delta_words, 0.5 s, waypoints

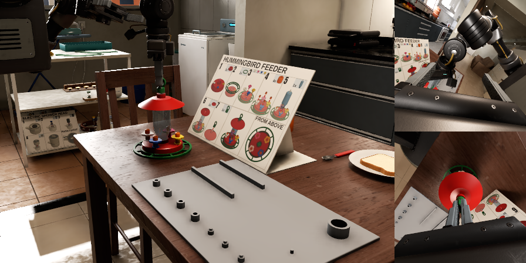R -111 204 1106, 0 100 0, 3 0 100, 6. L -211 10 1160, 70 7 -71, -64 -36 -67, 110. Base. Camera 422, 0 31 95, 100 0 0

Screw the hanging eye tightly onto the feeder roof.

R right 1 down 3 near 1 cw 70 close 6 L right 1 B500500500
